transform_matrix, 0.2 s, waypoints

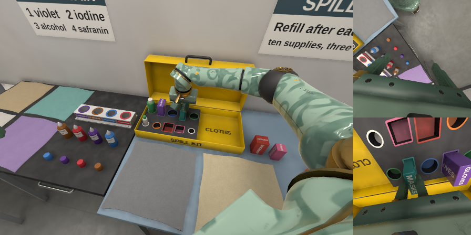R 563 -352 77, 18 -17 -97, 68 73 0, 21. L 484 226 319, 0 0 -100, 0 100 0, 110. Base. Head -31 46. Camera 120 -42 569, 59 -36 -72, -52 -85 0
right matrix: -0.710 0.681 0.182 0.563 0.659 0.733 -0.169 -0.352 -0.249 0.001 -0.969 0.077; gripper: 0.021
left matrix: -1.000 -0.001 0.000 0.484 -0.001 1.000 0.000 0.226 0.000 0.000 -1.000 0.319; gripper: 0.110
base: 0.000 0.000 0.000
head: -0.549 0.800

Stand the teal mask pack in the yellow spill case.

right matrix: -0.709 0.681 0.183 0.563 0.660 0.732 -0.168 -0.352 -0.248 0.001 -0.969 0.077; gripper: 0.034
left matrix: -1.000 -0.001 0.000 0.485 -0.001 1.000 0.000 0.226 0.000 0.000 -1.000 0.319
